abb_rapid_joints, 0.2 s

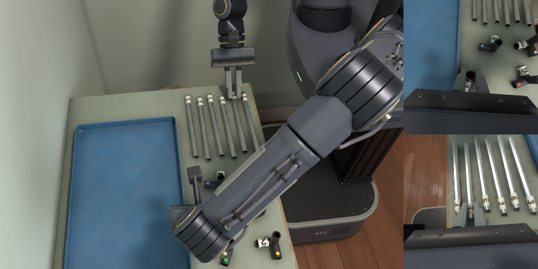R joints 3 57 24 120 60 1 40, 355 72 16, 1 66 -75, 100 -2 0, 12. L joints 38 50 3 65 9 75 48, 488 407 37, -4 -58 -82, -100 6 0, 17. Torso joints 504. Camera 529 776 811, -7 -59 -81, -99 12 0
T_ROB_R: MoveAbsJ [3.0,57.2,23.9,120.3,60.3,0.7,40.4], vmax, fine, tool0;
T_ROB_R: g_MoveTo 11.7;
T_ROB_L: MoveAbsJ [38.1,50.4,2.5,65.1,9.2,75.3,47.5], vmax, fine, tool0;
T_ROB_L: g_MoveTo 17.0;
Set_torso [504.1];

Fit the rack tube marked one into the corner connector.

T_ROB_R: MoveAbsJ [0.4,54.5,21.9,120.8,61.2,3.0,41.8], vmax, fine, tool0;
T_ROB_R: g_MoveTo 0.5;
T_ROB_L: MoveAbsJ [37.4,48.1,2.5,65.4,9.4,77.2,48.5], vmax, fine, tool0;
T_ROB_L: g_MoveTo 0.0;
